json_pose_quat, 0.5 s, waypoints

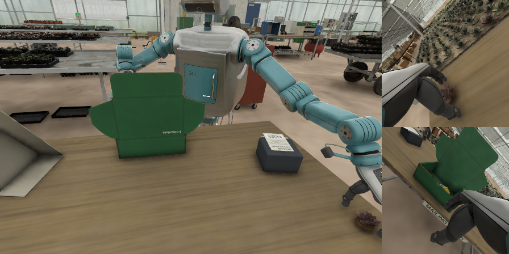R 452 -186 931, 0 1 -100, 69 72 0, 68, tips 15 5 124, 21 88 125, 4 89 126. L 547 708 851, 1 2 -100, -66 -75 -2, 75, tips 15 -1 124, 21 -91 125, 4 -92 125. Base. Camera 1062 479 1287, -76 -43 -49, -51 86 3
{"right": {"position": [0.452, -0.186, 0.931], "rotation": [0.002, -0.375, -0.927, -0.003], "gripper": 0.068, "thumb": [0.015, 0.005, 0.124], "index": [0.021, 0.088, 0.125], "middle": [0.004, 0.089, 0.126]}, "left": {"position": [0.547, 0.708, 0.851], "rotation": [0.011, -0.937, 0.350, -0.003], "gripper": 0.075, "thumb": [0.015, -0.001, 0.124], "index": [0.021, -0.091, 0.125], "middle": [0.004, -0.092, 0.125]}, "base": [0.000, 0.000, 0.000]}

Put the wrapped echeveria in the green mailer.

{"right": {"index": [0.021, 0.089, 0.125]}, "left": {"position": [0.547, 0.716, 0.834], "gripper": 0.057, "thumb": [0.015, -0.010, 0.124], "index": [0.021, -0.080, 0.125], "middle": [0.004, -0.083, 0.125]}}
